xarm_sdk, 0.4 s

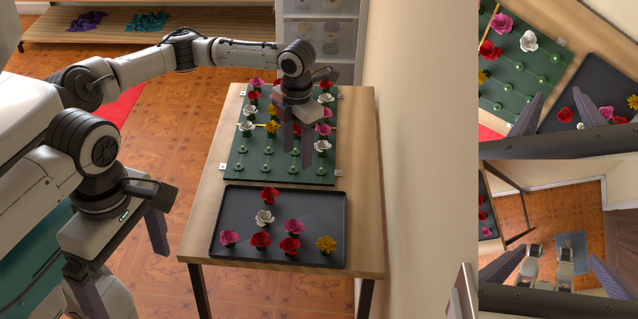R 371 -33 301, 0 0 -100, 0 -100 0, 128. L 397 521 103, 0 1 -100, 85 -53 -1, 60. Base. Camera 730 -325 889, -38 65 -66, 89 44 -7
right.set_servo_cartesian([370.7, -32.6, 300.6, -180.0, 0.1, 0.0])
right.set_gripper_position(850)
left.set_servo_cartesian([397.2, 520.6, 102.9, -179.7, -0.4, 57.9])
left.set_gripper_position(397)
base.move(0.0, 0.0, 0.0)

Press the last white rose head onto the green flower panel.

right.set_servo_cartesian([370.8, -32.7, 300.5, -180.0, 0.0, 0.0])
left.set_servo_cartesian([385.3, 428.6, 99.2, -179.9, 0.2, 58.0])
base.move(-0.1, 0.0, 0.0)
